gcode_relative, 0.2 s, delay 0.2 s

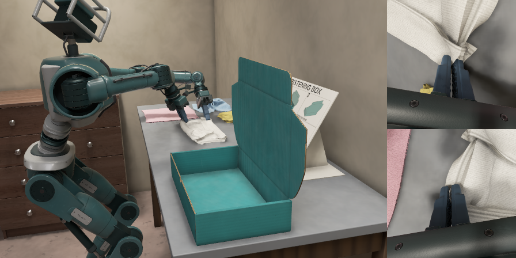R 471 204 23, 36 10 -93, 50 -86 10, 4. L 581 198 20, 7 -56 -83, -1 83 -56, 5. Base. Camera 187 -1486 497, 18 94 -29, 98 -20 -4

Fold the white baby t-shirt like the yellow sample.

T1 G91 G1 X0.0 Y0.0 Z0.0 A0.0 B0.0 C0.0 S24.6
T2 G91 G1 X0.0 Y0.0 Z0.0 A0.0 B0.0 C0.0 S0.0
